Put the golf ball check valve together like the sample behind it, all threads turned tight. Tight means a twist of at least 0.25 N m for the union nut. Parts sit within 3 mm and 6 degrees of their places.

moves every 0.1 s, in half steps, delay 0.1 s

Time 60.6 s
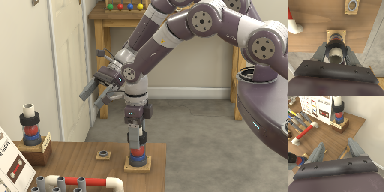C523 R452662614437557447436500577076e531575631 L491676573500600500524500597059e540576549

hold
hold
hold
L504498498500472500500
L502498498500430500500
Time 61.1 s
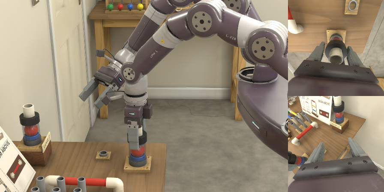C523 R452662614437557447436500577076e531575631 L491676573500600500524501597070e540576549

L502498498500402500500
L502498498500394500500
L502498498500392500500
L502498498500392500500
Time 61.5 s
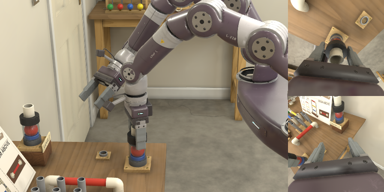C523 R452662614437557447436500577076e531575631 L491676573500600500464500593070e539576549

L502498498498394500500
L502498498498394500500
L504498500500394500500
L504498500500394500500
